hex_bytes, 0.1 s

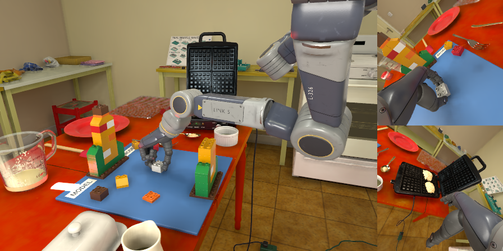R 356 175 1102, 0 100 0, -78 0 62, 96, tips 15 -12 123, 21 106 124, 4 106 125, -13 107 122, -28 104 102. L -99 389 701, 0 100 0, 88 -1 -47, 25, tips 15 -26 124, 23 -66 125, 8 -66 125, -10 -40 62, -21 -40 56. Base. Camera 414, -1 35 94, 100 2 0

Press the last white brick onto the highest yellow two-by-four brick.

800800800800800800000800800800800800800800800800800800800800800800800800800800800800E3E8008008008008008008008008008008008007FE7F97EE800800800
